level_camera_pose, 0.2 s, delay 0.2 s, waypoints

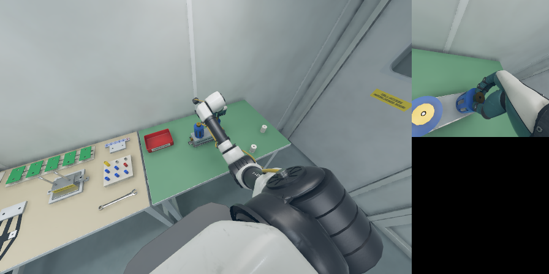R 58 557 603, 0 100 0, 28 0 96, 19, tips 16 30 124, 24 63 126, 6 64 125, -10 41 57, -22 40 52. Base. Head -34 50. Camera 701, 0 77 64, 100 0 0
R514639401500600500528500596019t500500500i500500500m500500500r500500500l500500500 B500500500 E500500

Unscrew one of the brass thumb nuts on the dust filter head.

R515639401500600500444500583004t499512497i499491497m500493497r499503498l500501499 E501500
